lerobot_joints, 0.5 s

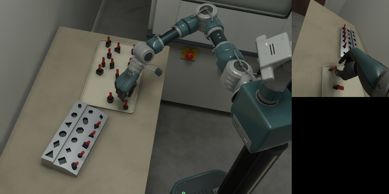R joints 93 100 -107 115 96 -42 -21, 414 -376 891, 0 0 -100, 86 50 0, 11, tips 15 28 124, 15 65 125, 6 43 74, -10 40 66, -22 39 59. Torso joints 664. Base. Camera 803 566 2213, -28 -55 -79, -94 34 10
{"j1.pos": 93.1, "j2.pos": 99.5, "j3.pos": -106.6, "j4.pos": 114.7, "j5.pos": 96.3, "j6.pos": -42.2, "j7.pos": -21.1, "grip.pos": 12, "thumb_x.pos": 14.5, "thumb_y.pos": 27.9, "thumb_z.pos": 124.3, "index_x.pos": 15.2, "index_y.pos": 65.3, "index_z.pos": 125.3, "middle_x.pos": 6.3, "middle_y.pos": 43.4, "middle_z.pos": 74.1, "ring_x.pos": -9.9, "ring_y.pos": 40.5, "ring_z.pos": 65.8, "little_x.pos": -21.6, "little_y.pos": 39.3, "little_z.pos": 59.3, "t1.pos": 663.9, "forward.pos": 0.0, "left.pos": 0.0, "turn_left.pos": 0.0}

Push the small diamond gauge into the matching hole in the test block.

{"j1.pos": 91.8, "j2.pos": 98.7, "j3.pos": -108.1, "j4.pos": 113.7, "j5.pos": 96.1, "j6.pos": -39.6, "j7.pos": -21.8, "grip.pos": 12, "thumb_x.pos": 14.6, "thumb_y.pos": 27.3, "thumb_z.pos": 124.0, "index_x.pos": 15.0, "index_y.pos": 65.1, "index_z.pos": 125.3, "middle_x.pos": 6.2, "middle_y.pos": 43.5, "middle_z.pos": 73.9, "ring_x.pos": -9.9, "ring_y.pos": 40.5, "ring_z.pos": 65.7, "little_x.pos": -21.2, "little_y.pos": 39.2, "little_z.pos": 58.7, "t1.pos": 663.9, "forward.pos": -0.1, "left.pos": -0.1, "turn_left.pos": 0.0}
